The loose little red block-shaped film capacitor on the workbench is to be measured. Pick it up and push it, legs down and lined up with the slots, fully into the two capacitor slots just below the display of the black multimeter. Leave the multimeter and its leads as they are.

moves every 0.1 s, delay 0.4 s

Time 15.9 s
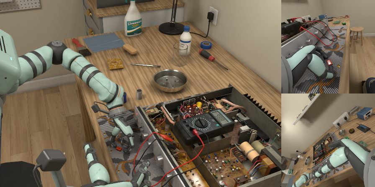C537 R489591329497518598592540496081t513490603i518589604m503590605e465643260 L480686420473584453413500549016t514481590i514441591m505463562e416634498

hold
Lt500497501i500502501
L498500500t500495501i500504501
Lt500495500
Li501505500
L499500500i501505500
Lt500498500i501505500
Lt500498500i500505500
Lt500501499i500501499
Lt499498498i500502498m500500498
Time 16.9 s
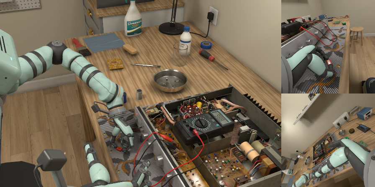C537 R489591329497518598592540496081t513490603i518589604m503590605e465643260 L480686420473584453413500549010t515477591i514445592m505463562e416634498

Lm500500497
Lt500497499i500503499
Lt500499500i500502500m500500497
Lm500500497
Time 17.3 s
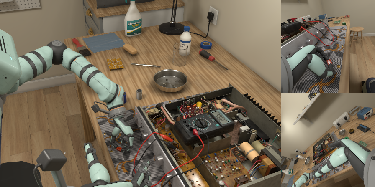C537 R489591329497518598592540496081t513490603i518589604m503590605e465643260 L480686420473584453413500549008t515476591i515449592m505463562e416634498

L499500501
hold
hold
Lt500498499i501503499
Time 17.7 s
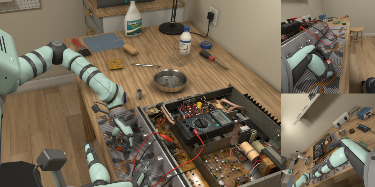C537 R489591329497518598592540496081t513490603i518589604m503590605e465643260 L480686420473584453413500549007t515475590i515448591m505463559e416634498

Li501504499m500500499
L498500500t500497499m500500498
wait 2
L499496500m500499499
L499492500
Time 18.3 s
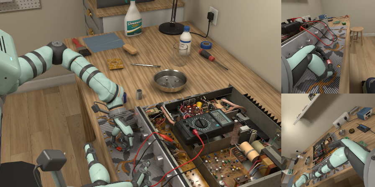C537 R489591329497518598592540496081t513490603i518589604m503590605e465643260 L480687420473584453413500549007t515475590i515448591m505463557e416634498

L499488500t500498499
L498484500500500499500t500499500i500503499m500500501
L499477499503501496500
L501471499507503492500m500501502
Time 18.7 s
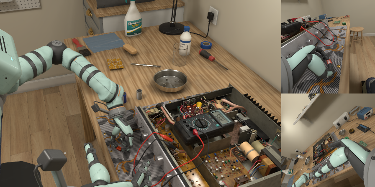C537 R489591329497518598592540496081t513490603i518589604m503590605e465643260 L480686420473584453413500549007t515475590i515448592m505463555e416634498

L503466499509505489500
L506463500511506487500
L510464501512506487500
L514466501512506487500
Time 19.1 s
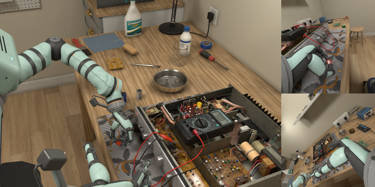C537 R489591329497518598592540496081t513490603i518589604m503590605e465643260 L480678420476587456413502550007t515475591i515448592m505463555e415630498

L517469501511506487500
L520472502511506487500e510484491
L522475503512506487500e512487490
L524477503512506486500e513493490
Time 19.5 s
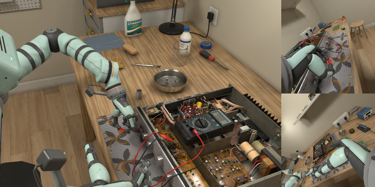C537 R489591329497518598592540496081t513490603i518589604m503590605e465643260 L485663421491596473419509558007t515475591i515448592m505463556e416620497

L527481503512506486500t500498499e515497489
L529483504512505486500e515496488
L530486505511505486500t500496498i501505498m500500499
L532488505511506486500
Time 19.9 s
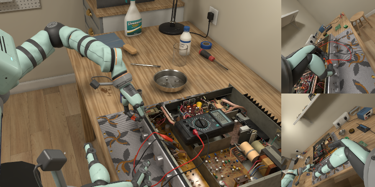C537 R489591329497518598592540496081t513490603i518589604m503590605e465643260 L495652422508599490427513568007t515475591i515448592m505463556e420613493

L533491505512506486500m500499498
L534494505512506486500
L535497505512506486500
L536499506512505486500
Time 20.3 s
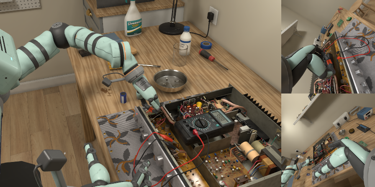C537 R489591329497518598592540496081t513490603i518589604m503590605e465643260 L509645425528596506436514576007t515475590i515449592m505463556e426611488

L537502506511505486500
L537504506511506486500
L537507506512506486500
L535509507512505486500e515515482
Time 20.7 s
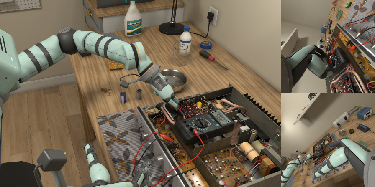C537 R489591329497518598592540496081t513490603i518589604m503590605e465643260 L526643427548585519447511584007t515475590i515449592m505462555e434614483

L531509506510505487500e513514483
L525509505509505489500
L518508503507503492500
L512506502504502494500
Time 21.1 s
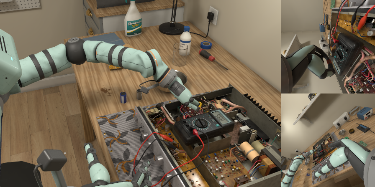C537 R489591329497518598592540496081t513490603i518589604m503590605e465643260 L544645430566570528456506590007t515475590i515449592m505462554e441620475

L506502502502501496500t500497499
Lt500498500i500503499m500500501
hold
L497499500m500501502
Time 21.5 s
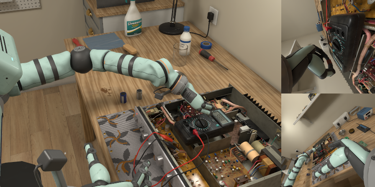C537 R489591329497518598592540496081t513490603i518589604m503590605e465643260 L555649432576557531462500592007t515475590i515449592m505462554e446625469

hold
L498500500
L498503501499500500500
L497507502498499500500
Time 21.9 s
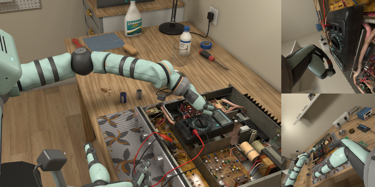C537 R489591329497518598592540496081t513490603i518589604m503590605e465643260 L556649432578554531462500593007t515476591i515449592m505462555e446626468

L497509502
L497509501
L497507500
L498505500
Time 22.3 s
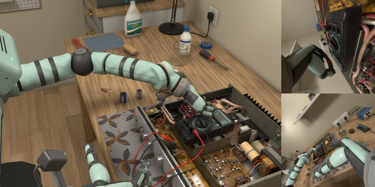C537 R489591329497518598592540496081t513490603i518589604m503590605e465643260 L556651432578555531462501593007t515476591i515449592m505463556e446627468

L498504500
L498503500
L498501500
L498501500
